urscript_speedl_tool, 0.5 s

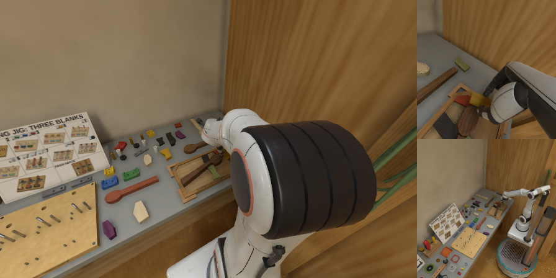R 88 595 590, -11 97 20, 80 -3 61, 14, tips 21 41 177, 22 90 178, 10 64 89, -14 61 80, -31 59 73. Base. Camera 672, 0 66 75, 100 0 0

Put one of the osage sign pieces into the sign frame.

speedl(in_tool([-0.105, -0.040, 0.035, 0.00, 0.01, 0.04]), a=5)
rq_move(254)
set_thumb([0.000, -0.002, 0.000])
set_index([0.000, 0.000, 0.000])
set_middle([0.000, 0.000, 0.000])
set_ring([0.000, 0.000, 0.000])
set_little([0.000, 0.000, 0.000])
set_base([0.000, 0.000, 0.000])
